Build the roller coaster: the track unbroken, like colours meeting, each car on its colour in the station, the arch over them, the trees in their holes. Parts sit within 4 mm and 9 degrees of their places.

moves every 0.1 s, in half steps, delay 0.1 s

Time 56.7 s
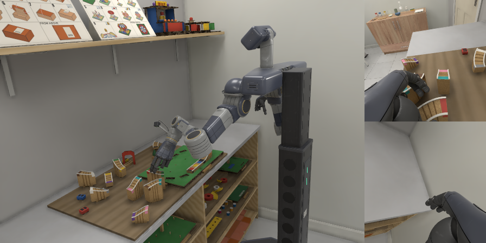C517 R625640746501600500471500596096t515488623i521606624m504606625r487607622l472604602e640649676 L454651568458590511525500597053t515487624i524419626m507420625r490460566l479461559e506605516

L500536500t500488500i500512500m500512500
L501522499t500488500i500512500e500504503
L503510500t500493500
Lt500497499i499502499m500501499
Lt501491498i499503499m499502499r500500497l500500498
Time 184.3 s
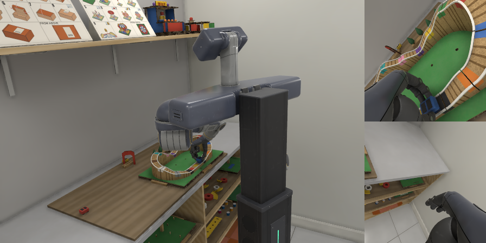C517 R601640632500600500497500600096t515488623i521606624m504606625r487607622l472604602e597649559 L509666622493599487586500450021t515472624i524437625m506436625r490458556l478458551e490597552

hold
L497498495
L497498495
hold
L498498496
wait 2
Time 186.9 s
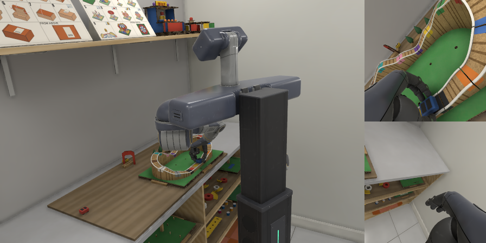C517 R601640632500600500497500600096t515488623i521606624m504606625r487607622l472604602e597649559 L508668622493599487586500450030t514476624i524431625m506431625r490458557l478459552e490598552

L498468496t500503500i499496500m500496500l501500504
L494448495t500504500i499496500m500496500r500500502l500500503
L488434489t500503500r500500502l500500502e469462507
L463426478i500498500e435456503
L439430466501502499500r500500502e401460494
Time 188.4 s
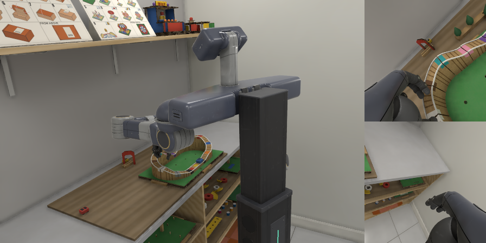C517 R601641631500600500497500600096t515488623i521606624m504606625r487607622l472604602e597649559 L459649594495600492583500445042t515482624i524425625m506425625r491459566l479461560e429586528

L409506437501504499500e442494403
L410506435503504497500e452496398
L411508434503504497500e459496390
L411506434e469496391
L411506431503502500500e478492389
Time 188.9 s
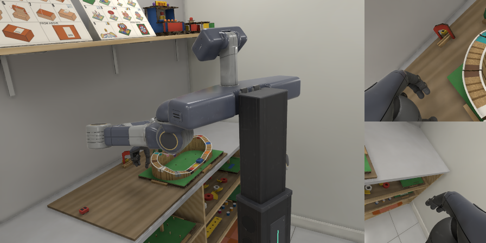C517 R600640631500600500497500600096t515488623i521606624m504606625r487607622l472604602e597649559 L434651577497600495581500442042t515482624i524425625m506425625r491459566l479461560e414585500

L413508430503502500500e487492386
L414506431504504498500e499492394
L415506429e506494398
L415506429501502499500e512492403
L417506428501502499500e517490413
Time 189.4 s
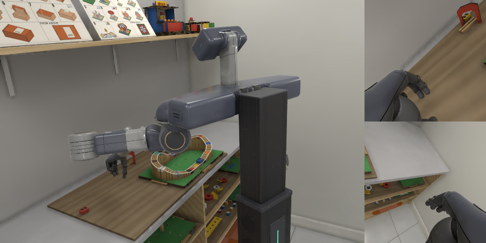C517 R600640631500600500497500600096t515488623i521606624m504606625r487607622l472604602e597649559 L410653559498600497580500440042t515482624i524425625m506425625r491459566l479461560e411583469

L418506427501502499500e523486418
L418508427503504500500e524486428
L418512427503502500500
L425518428501502499500
L439528440501502499500
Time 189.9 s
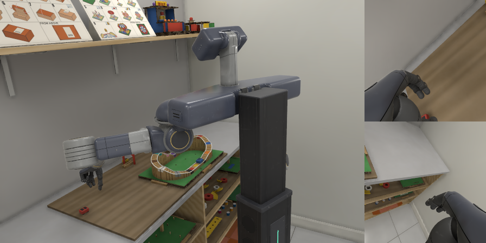C517 R600640631501600500497500600096t515488623i521606624m504606625r487607622l472604602e597649559 L386656539499600499578500438042t515482624i524425625m506425625r491459566l479461560e417580448

L454534453e509512481
L473534473e504512493
L488528486e500512500
L497516495e500510500
hold
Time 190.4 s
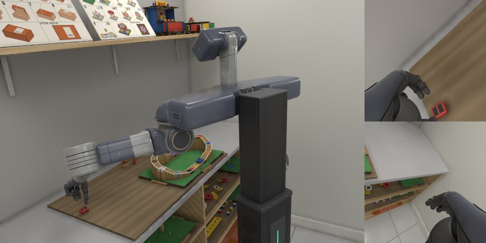C517 R600640631501600500497500600096t515488623i521606624m504606625r487607622l472604602e597649560 L375664528500600500578500437042t515482624i524425625m506425625r491459566l479461560e420583443

hold
hold
hold
L503498500
L503506500
L503518500
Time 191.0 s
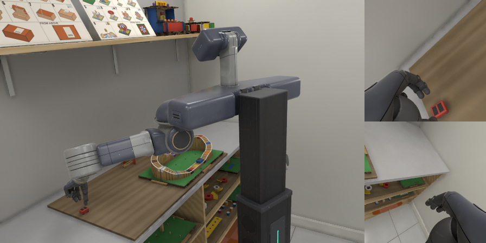C517 R600640631501600500497500600096t515488623i521606624m504606625r487607622l472604602e597649560 L375665528500600499578500437042t515482624i524425625m506425625r491459566l479461560e420584443

L503532500
L501544499
L501542499t500492500i500508500m500508500
L501528499t500488500i500512500m500512500
L501514499t500488500i500512500m500512500
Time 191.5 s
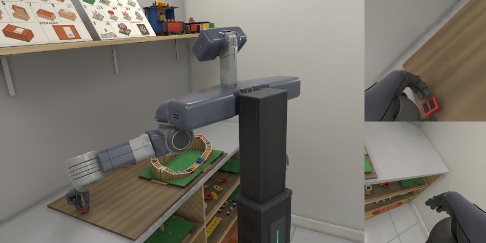C517 R600640631501600500497500600096t515488623i521606624m504606625r487607622l472604602e597649560 L375675528500600500578500437034t515478624i524429625m506429625r491459566l479461560e420590444

Lt500499500i500501500m500501500
Lt501495498i500501499m500501499r500500499l500500499
Lt501489497i499504499m500503498r500500497l500500497
Lt501487496i499506498m500506497
Lt501489497i499506498m500506498r499500497l501500497
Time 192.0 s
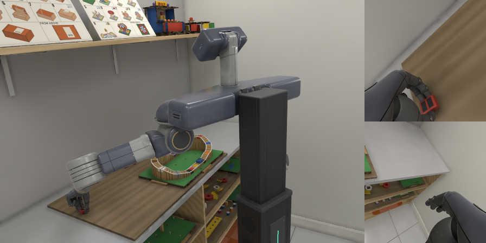C517 R600640631501600500497500600096t515488623i521606624m504606625r487607622l472604602e597649560 L375676528500600500578500437022t515471624i524434625m506434625r491460564l479461558e420592444

Lt501488497i499508498m500507498r499500497l501499497
hold
L501496499r500499497l500500498
L501488499t501487497i499506498l500500498
L501476499e497478500
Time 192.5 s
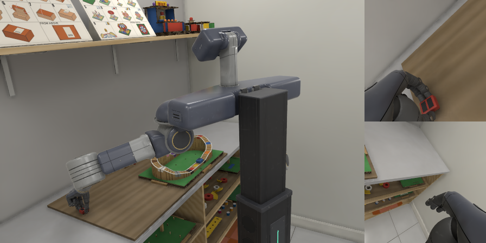C517 R600640631501600500497500600096t515488623i521606624m504606625r487607622l472604602e597649560 L375676528500600499578500437021t515472624i523435625m507435625r490459559l479460554e420592444

L501466499r500499497l500499498e498468496
L501468499
hold
hold
Lm499506498r500499499l500499499
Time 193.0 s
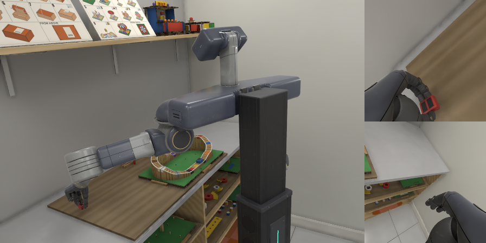C517 R600640631501600500497500600096t515488623i521606624m504606625r487607622l472604602e597649559 L375670528500600499578500437021t515471624i523435625m507435625r490458556l478459551e420587443

L501498501
L506492505
L516482515
L528474528
L543474544
L556476558501498499500e485504532
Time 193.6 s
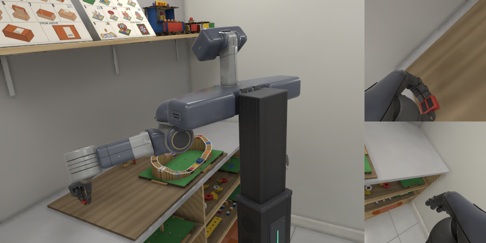C517 R600640631501600500497500600096t515488623i521606624m504606625r487607622l472604602e597649559 L379666533500600500578500437021t515471624i523435625m506435625r490457556l478458551e419586444

L567478569e480506546
L573478571500498500500e479508554
L577480569e479510562
L579480568500498500500e481512569
L581482565500496500500e483510576
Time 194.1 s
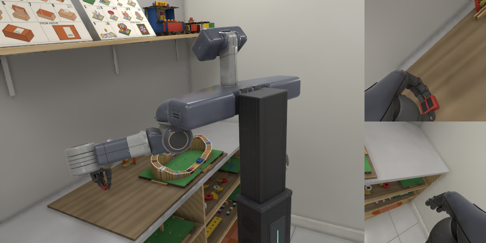C517 R600640631501600500497500600096t515488623i521606624m504606625r487607622l472604602e597649559 L399660552500600500579500438021t515471624i523435625m506435625r490457556l478458551e414588457

L583480564e486506581
L584482562500498500500e490508585
L585480561e496508591
L588480558500498500500e502506593
L588482555e509504597
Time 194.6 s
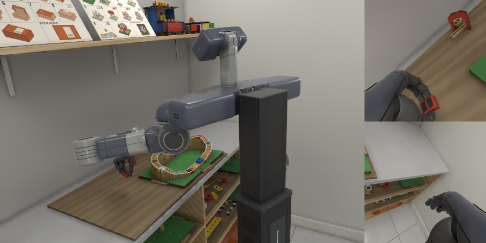C517 R600640631501600500497500600096t515488623i521606624m504606625r487607622l472604602e597649559 L422655570500600500580500440021t515471624i523435625m506435625r490457556l478458551e411590479

L588482552500498500500e517504598
L590480549500496500500e524502599
L592480547e532502599
L593482546501498499500e539504594
L594482542501496499500e548500594
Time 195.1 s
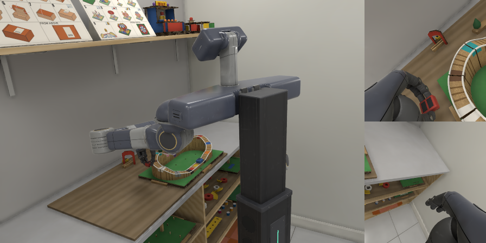C517 R600640631501600500497500600096t515488623i521606624m504606625r487607622l472604602e597649559 L447650584500600500582500443021t515471624i523435625m506435625r490457556l478458551e416591506

L596480540e555496592
L594480539501498501500t500487496i500506499
L595484535
L598488532500498500500e573502574
L597500530e574498567
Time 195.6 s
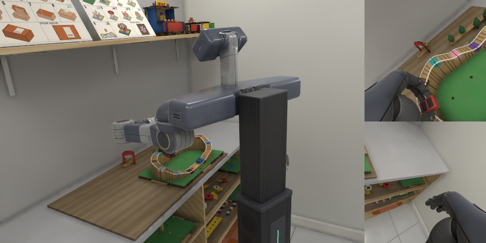C517 R601640632501600500497500600096t515488623i521606624m504606625r487607622l472604602e597649560 L474645595500600500583500445021t515471624i524435625m506435625r490457556l478458551e432591530

L595518526501498499500
L580542521
L559564515
L537572506e545536516
L518562500500498500500e529528507
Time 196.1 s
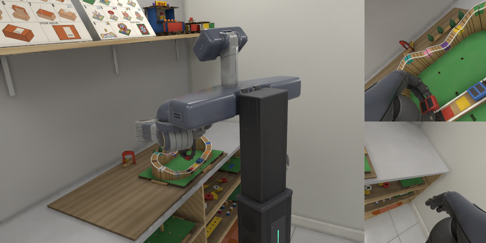C517 R601640632500600500497500600096t515488623i521606624m504606625r487607622l472604602e597649560 L495656602500600500584500446021t515471624i524435625m506435625r490457556l478458551e451596544

L507546498e513518501
L503530497
L500516497
hold
hold
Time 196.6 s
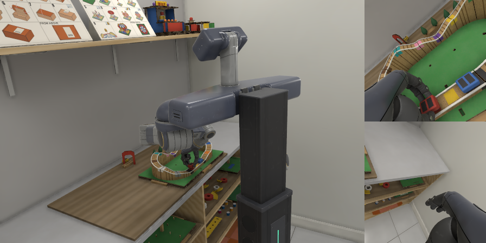C517 R601640632500600500497500600096t515488623i521606624m504606625r487607622l472604602e597649559 L497666602500600500585500447021t515471624i524435625m506435625r490457556l478458551e455601545

L500498497
hold
L500500497
L500502497501498501500
L501502499
L501502499501498501500
L500504497
L498508496
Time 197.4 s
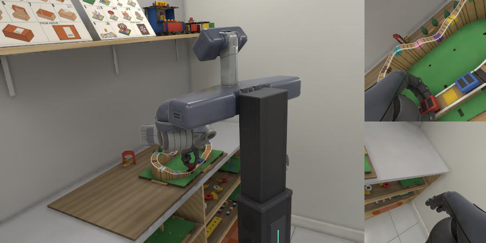C517 R601640632500600500497500600096t515488623i521606624m504606625r487607622l472604602e597649559 L497666602499600501585501448021t515471624i524435625m506435625r490457556l478458551e456602545

L498508496
hold
L499500499
hold
L500500497
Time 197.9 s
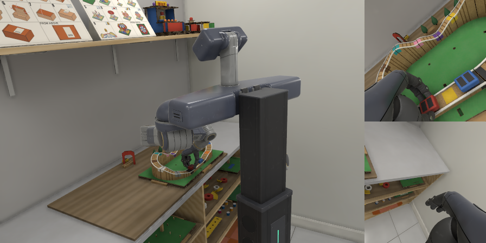C517 R601640631500600500497500600096t515488623i521606624m504606625r487607622l472604602e597649559 L497668602499600501585501448021t515471624i524435625m506435625r490457556l478458551e456603545

hold
Lt502488497i499507498
Lt501494499i499504499m500503499
Lt499500500i500500501m500501500
Lt500501500i500498500m500498500
Lt500502500i500497500m500497500
Lt500502500
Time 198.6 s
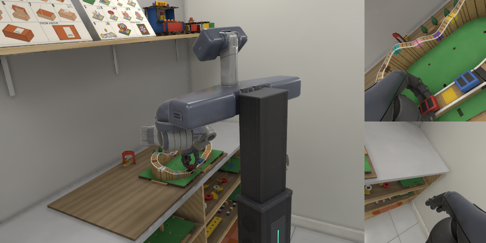C517 R601640631500600500497500600096t515488623i521606624m504606625r487607622l472604602e597649559 L497668602499600501585501448025t515473624i524433626m506433625r490457556l478458551e456603545

hold
Li500499500m500499500r500500503l500501503
Lt500501500r500501503
L500490497t500504500i500496500m500496500r500502507l501502506
L500474497r500501504l501501503
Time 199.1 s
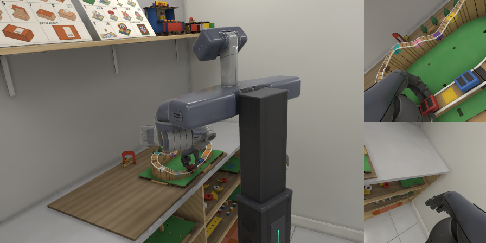C517 R601640632500600500497500600096t515488623i521606624m504606625r487607622l472604602e597649559 L497668602499600501585501448029t514475624i524431626m506431625r490458559l478460553e456603545

L500456497r500500504
L500440497r500500502l500500502e493470505
L500432497e496464507
L500430497r500500502e495464506
L500438497l500500502e496470504
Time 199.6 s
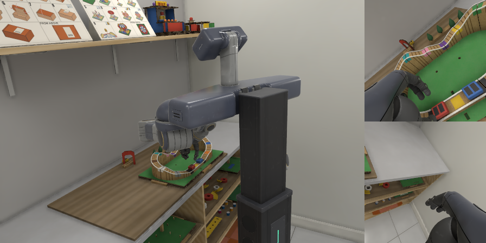C517 R601640632500600500497500600096t515488623i521606624m504606625r487607622l472604602e597649559 L497654602499600501585502448036t514478624i524428626m506428625r490459564l478461558e455597546

L500450497r500500502e497476503
L500468497r500501501
L500486497
hold
hold
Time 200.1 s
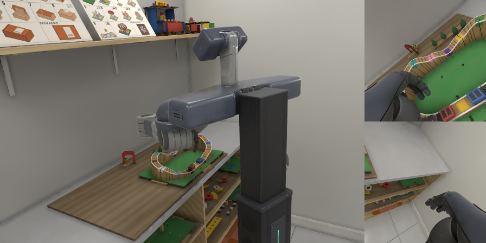C517 R601640632500600500497500600096t515488623i521606624m504606625r487607622l472604602e597649559 L497645602499600501585501448036t514478624i524428626m506428625r490460566l478461559e454591546

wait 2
B501497499
B505490497
B510479494
B515469490
B519459487
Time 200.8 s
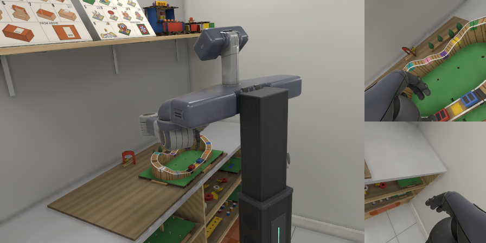C517 R605639636501600500498500600096t515488623i521606624m504606625r487607622l472604602e600649563 L501644608499600502585501447036t514478624i524428626m506428625r490460566l478461559e457591551

B522452485
B524447484
B525444482
B526443482
B525445483
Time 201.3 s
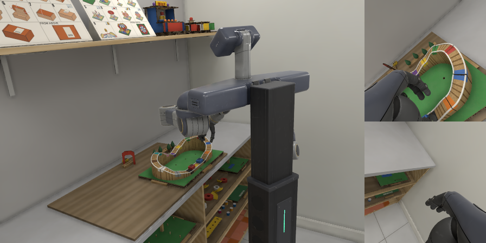C517 R630640659501600500504500600096t515488623i521606624m504606625r487607622l472604602e618649585 L524645638499600501581501442036t514478624i524428626m506428625r490460566l478461559e475591582

B524449484
B521454485
B517462488
B513471491
B509482494
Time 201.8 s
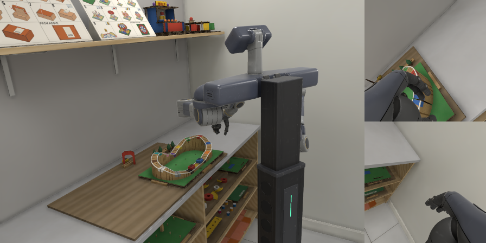C517 R653641679500600500510500600096t515488623i521606624m504606625r487607622l472604602e638649606 L547645663499600501578501437036t514478624i524428626m506428625r490460566l478461559e495591611

B504493497
hold
hold
hold
hold
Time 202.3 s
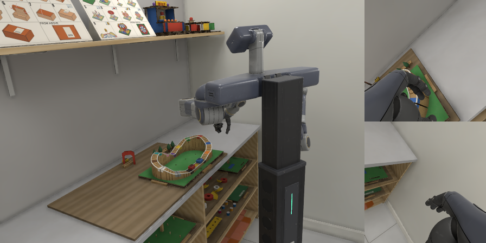C517 R655640680501600500510500599096t515488623i521606624m504606625r487607622l472604602e642649609 L548644665499600502577501437036t514478624i524428626m506428625r490460566l478461559e498591616

hold
hold
hold
hold
hold
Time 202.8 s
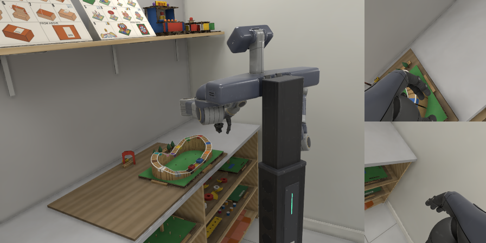C517 R656640680500600500510500599096t515488623i521606624m504606625r487607622l472604602e642649609 L549645666499600501577501437036t514478624i524428626m506428625r490460566l478461559e499591616

L487492496
L473486497
L453488495501498499500
L432494492
L409500491501496499500e424496464
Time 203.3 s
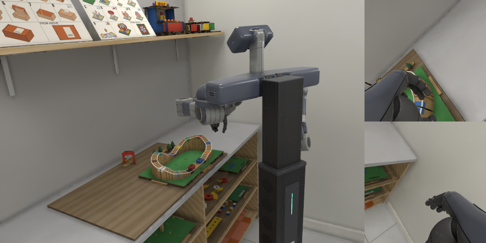C517 R656640681500600500510500599096t515488623i521606624m504606625r487607622l472604602e642649609 L541643665500600502578501437036t514478624i524428626m506428625r490460566l478461559e493591614

L396504490501496499500e421498456
L390506490501496499500e421502448
L390508490503496497500e422500440
L390510490503494497500e430502437
L390510490503494500500e437502435
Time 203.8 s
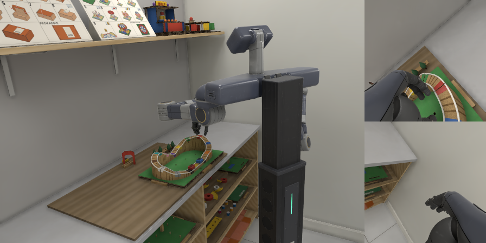C517 R656640680500600500510500599096t515488623i521606624m504606625r487607622l472604602e642649610 L512645664502600503580501440036t514478624i524428626m506428625r490460566l478461559e472591601

L389510492503494500500e444504434
L389510492503494497500e448506429
L390508490503494497500e457500434
L390510490504494498500e462504434
L389508492504494498500e468504437
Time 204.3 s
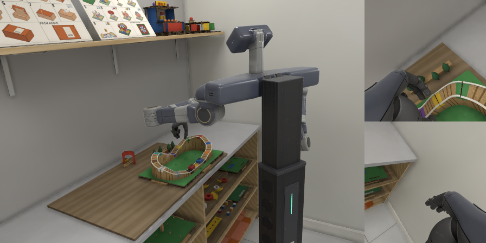C517 R656640680500600500510500599096t515488623i521606624m504606625r487607622l472604602e642649609 L482648662503600506584500445036t514478624i524428626m506428625r490460566l478461559e457591583

L390508490503494500500e474502442
L390510490503494500500e482506451
L392510492504494498500e485504454
L392510492504494498500e490506464
L390510490503494497500e493508469
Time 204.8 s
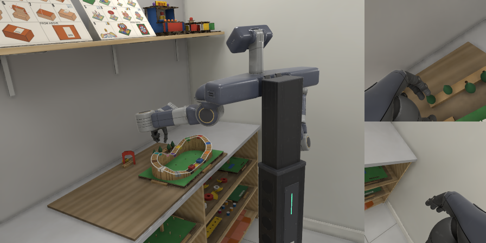C517 R656640680500600500510500599096t515488623i521606624m504606625r487607622l472604602e642649609 L451651661505599509586501450036t514478624i524428626m506428625r490460566l478461559e450593567

L390508490503494497500e494504476
L390508490503494500500e498506485
L392508492504496501500e500508494
L392512492504496498500e501508501
L393516493504494498500e505510512
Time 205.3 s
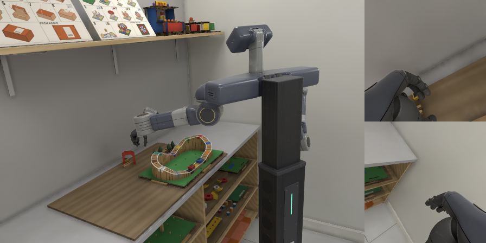C517 R655640680501600500510500599096t515488623i521606624m504606625r487607622l472604602e642649609 L421654659506599511589500454036t514478624i524428626m506428625r490460566l478461559e449594562

L399522493e508514524
L417530493501496501500
L437534495
L464534498
L486530498
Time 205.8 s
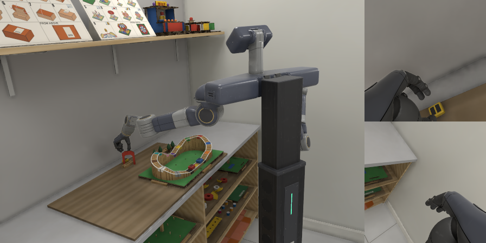C517 R655640680501600500510500599096t515488623i521606624m504606625r487607622l472604602e642649609 L397661658507599513590500457036t514478624i524427626m506428625r490460566l478461559e451598567

L496516499
hold
hold
hold
L501498499501500499500
L501500499
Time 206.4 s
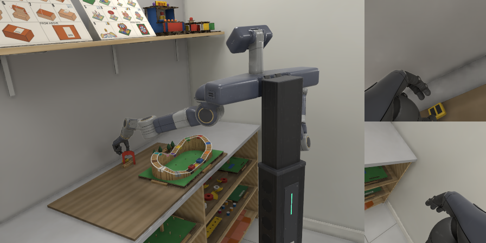C517 R655640680501600500510500599096t515488623i521606624m504606625r487607622l472604602e642649609 L396665658506599513590500457036t514478624i524427626m506428625r490460566l478461559e452601570

L503512500
L503524500
L503536500
L501544499t501496500i500506500m500504500
L503538497t501488500i500513500m500512500
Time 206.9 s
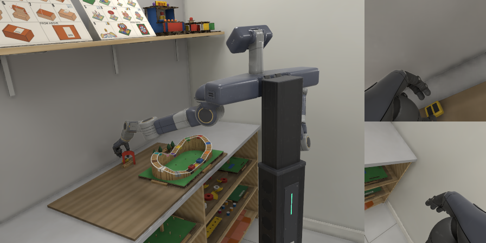C517 R655640680501600500510500599096t515488623i521606624m504606625r487607622l472604602e642649609 L396671658507599514590500457036t514478624i524428626m506428625r490460566l478461559e455605572

L503522497t500491500i500506499m500509500
L501508499t500496499i500503499m500502499
Lt501491497i499504498m500502498r500500497l501500498
Lt501486496i499507498m500504498
Lm500505498r500500497l501499497
